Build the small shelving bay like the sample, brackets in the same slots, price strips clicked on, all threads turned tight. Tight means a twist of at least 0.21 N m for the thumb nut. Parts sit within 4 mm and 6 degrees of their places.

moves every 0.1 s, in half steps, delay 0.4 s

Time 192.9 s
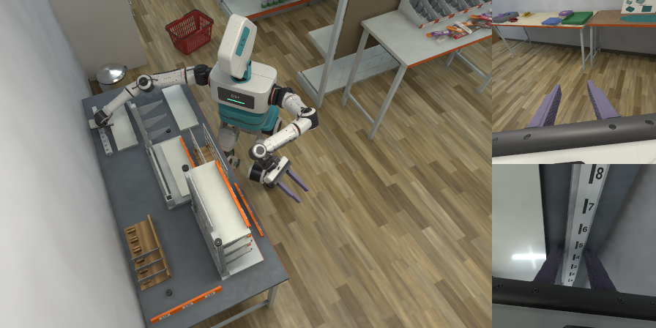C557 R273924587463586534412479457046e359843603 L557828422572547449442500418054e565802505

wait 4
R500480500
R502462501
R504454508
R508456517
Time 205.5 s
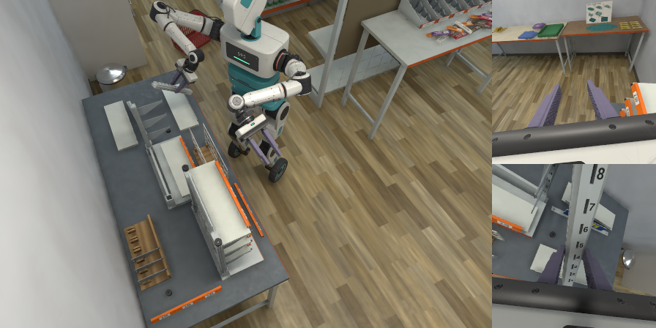C557 R396848599446584503442460572038e388766648 L524790443557547432423500436054e554764520

R427560547527470485500e496564555
R426566542527472485500e498552535
R428572536526472486500e498542518
R432576529525472488500e496534499
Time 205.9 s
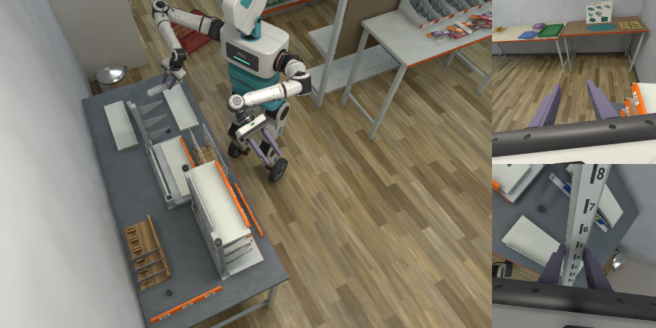C557 R381859615458590512422457546038e383780673 L524790443557547432423500436054e554764520

R436580527525472488500e493532488
R441584520525472488500
R447588515522474488500
R454594510521476490500
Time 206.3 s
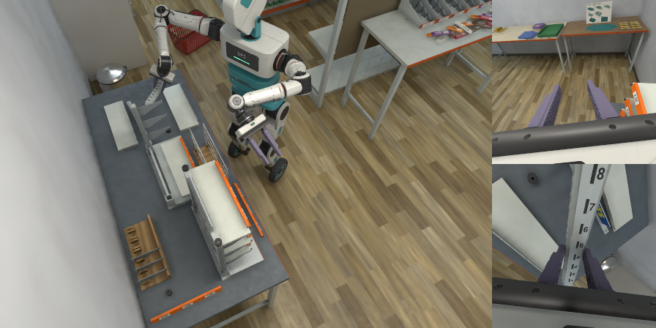C557 R366875624465591522410461519038e382792681 L524790443557547432423500436054e554764520

R461596508520476492500
R471592504517480492500
R481584499514484493500e500552447
R491566496511488495500e502550461
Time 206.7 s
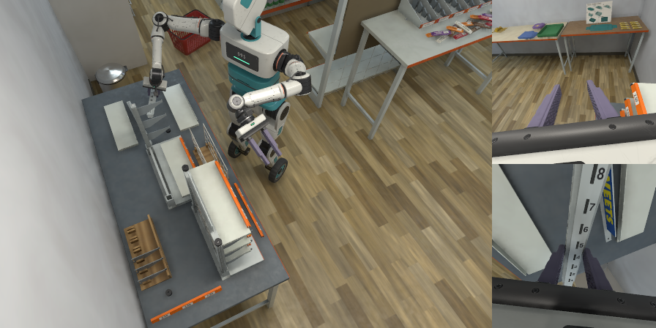C557 R353894629469589532405469494038e381799676 L524790443557547432423500436054e554764520

R498548496504492498500
R501522496501496498500
hold
hold
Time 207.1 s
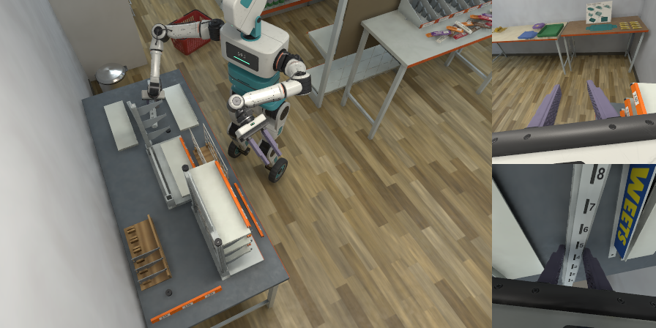C557 R347914631470587540405477477038e379807663 L524790443557547432423500436054e554764520

hold
hold
hold
R501496496
hold
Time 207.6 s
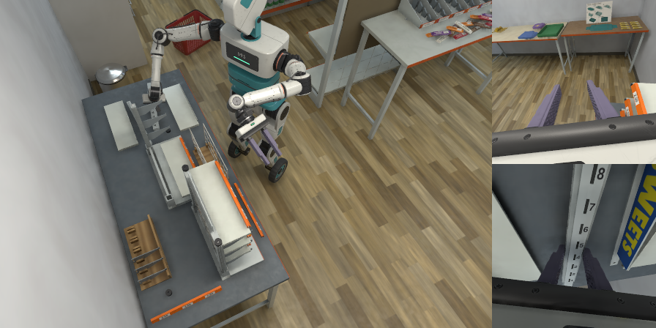C557 R347919631470586540406479475038e380812660 L524790443557547432423500436054e554764520

hold
R500498500
hold
R500500500
R500512500502500501500
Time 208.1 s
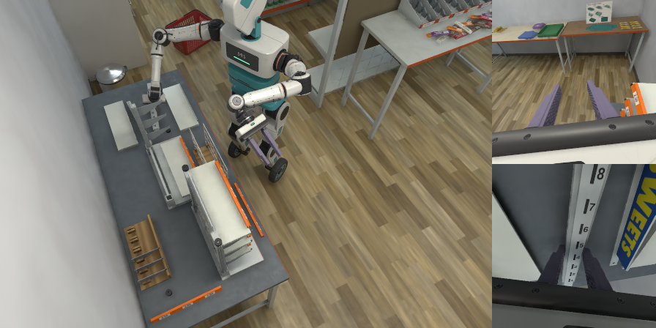C557 R347919630470586540406479475038e380812659 L524790443557547432423500436054e554764520

R497526501502498501500
R499526502
R500516500
R501506498
R500502500
hold
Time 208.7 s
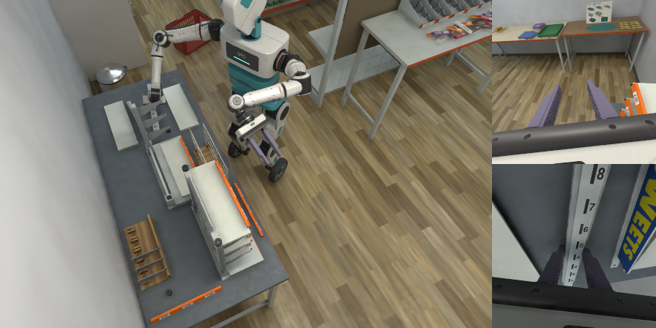C557 R347922631469586541406479474038e380814658 L524790443557547432423500436054e554764520

hold
R500498500
hold
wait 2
R500500500500500500510
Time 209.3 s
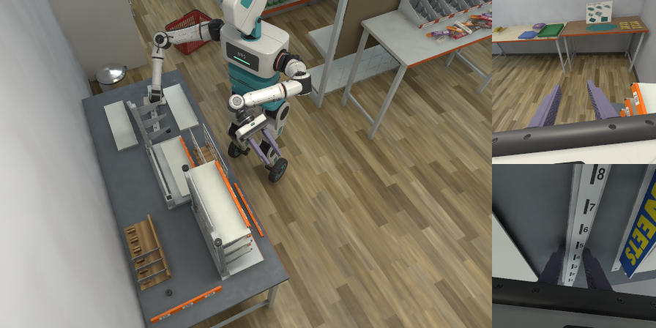C557 R346924631469586540406479474038e380815657 L524790443557547432423500436054e554764520

R500500500500500500508
hold
hold
hold
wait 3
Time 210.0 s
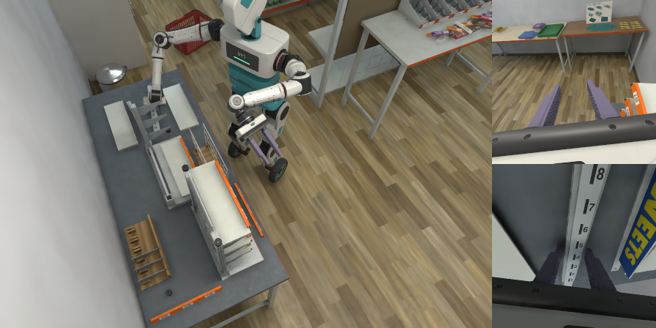C557 R346924631469586540406479474046e380815657 L524790443557547432423500436054e554764520

hold
hold
R501502503
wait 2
R501504503502500497500
R501506503503500492503
R501506503502500489500
R501506503502500489504
R501504503503500492500
R501502503503500492500
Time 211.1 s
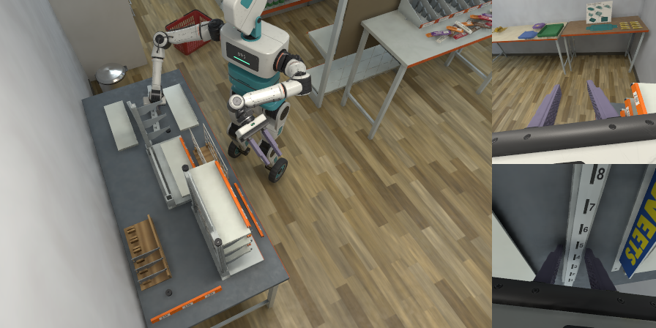C557 R346924631470586541406480474046e380815657 L525790443557547432423500436054e554764520

R502504501503500492500
R500502500503500492500
R500502500503500492500
R500502500502500494500
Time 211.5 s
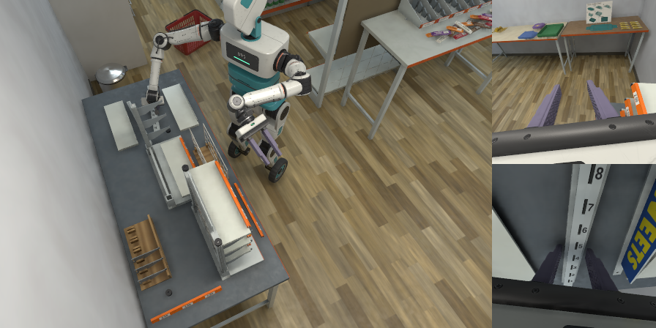C557 R346925631476588542404487474049e381816656 L524790442557547432423500436054e554764520

R500502500502500494500
R500502500502500494500
R500502500502500494500
R500504500502500494500
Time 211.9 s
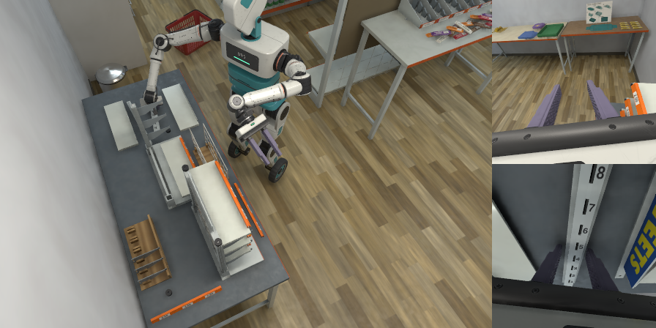C557 R346925631482588544404493474050e381817654 L524790443557547432423500436054e554764520

hold
hold
hold
R500502500500500500460
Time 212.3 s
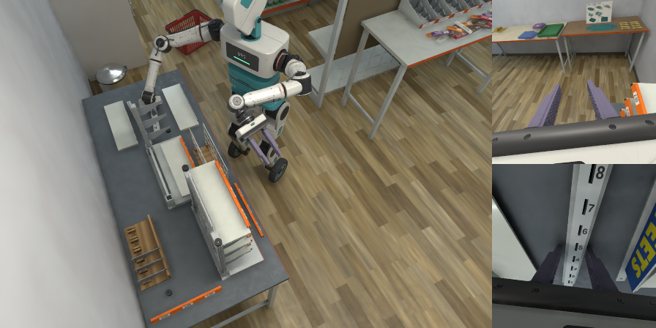C557 R347926631486588545404498474050e381818652 L524790443557547432423500436054e554764520

R500502500500500500460
R500502500500500500460
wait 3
R499502502500500500462
hold
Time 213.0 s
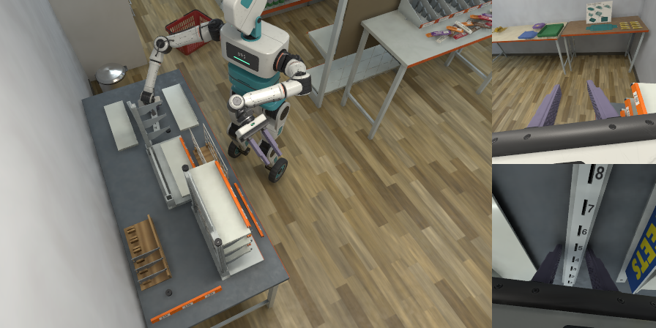C557 R346926631488588546404500474050e381818652 L525790443557547432423500436054e554764520

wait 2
R499480502
R500456500499500502500
R491436496495504504500
R482428490490510508500
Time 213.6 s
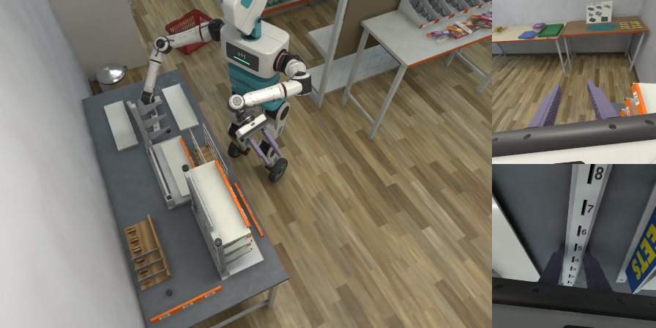C557 R347926631488588546404500474037e381818652 L525790443557547432423500436054e554764520

R464422485484516513500
R450418481480518515500
R443416481477520516500
R442416483474522517500
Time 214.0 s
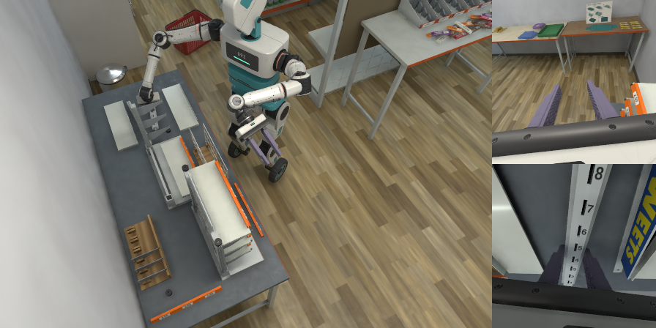C557 R346918631487589544403498474037e380813656 L524790443557547432423500436054e554764520

R440416481472522517500
R442418483473522515500
R447424486477520513500
R455434489482516509500e502480511
